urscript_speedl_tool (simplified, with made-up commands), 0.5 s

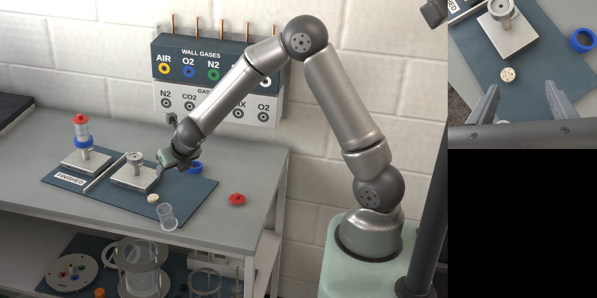R -143 904 1287, -31 83 46, 82 0 57, 60. Base. Camera 1890, 0 54 84, 100 -1 0

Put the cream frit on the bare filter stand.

speedl(in_tool([-0.021, -0.130, 0.090, 0.29, 0.08, -0.42]), a=5)
rq_move(123)
set_base([0.000, 0.000, 0.000])
